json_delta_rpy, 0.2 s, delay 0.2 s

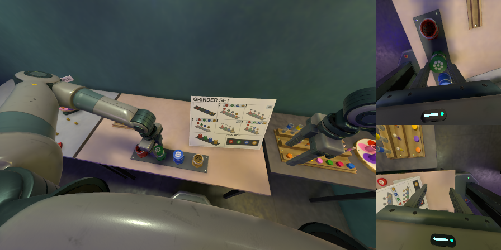R 383 -352 1052, 0 0 -100, -98 21 0, 74. L 366 217 894, 0 0 -100, 99 -13 0, 54. Base. Head 10 55. Camera 126 12 1517, 56 10 -82, 17 -98 0

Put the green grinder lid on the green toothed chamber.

{"left": {"grip": 0.35}}
